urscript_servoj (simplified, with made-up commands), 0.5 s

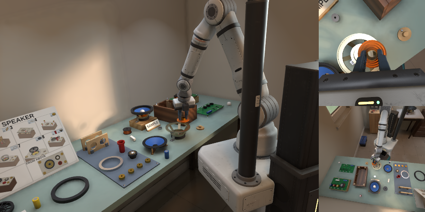R joints -20 21 131 -33 15 -123, 489 122 910, 30 -4 -95, -11 -99 1, 25. Torso joints 501. Base. Camera -571 571 1394, 90 -27 -33, -31 -95 -8
servoj([-0.3478, 0.3641, 2.2867, -0.5744, 0.2602, -2.1405])
rq_move(198)
set_torso([0.501])
set_base([0.000, 0.000, 0.0000])

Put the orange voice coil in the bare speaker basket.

servoj([-0.4351, 0.4489, 2.2861, -0.7699, 0.1890, -1.9412])
rq_move(203)
